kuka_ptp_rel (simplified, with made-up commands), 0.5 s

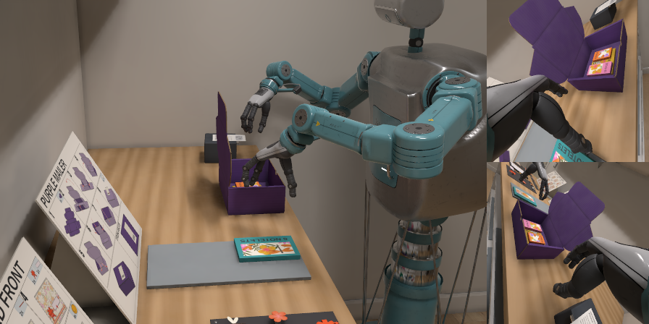R joints 11 54 13 121 80 -73 -19, 449 -318 143, 16 14 -98, 73 65 21, 46, tips 15 16 124, 21 77 126, 4 77 125. L joints 86 53 -84 119 64 -56 29, 488 140 118, 1 -2 -100, -75 66 -2, 96, tips 15 15 121, 21 -105 124, 4 -109 123. Torso joints 275. Base. Camera 763 1418 627, -15 -93 -32, -99 15 2

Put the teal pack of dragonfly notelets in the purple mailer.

L: PTP_REL {A1 -2.12, A2 4.43, A3 1.41, A4 -13.08, A5 28.02, A6 3.95, A7 -47.10}
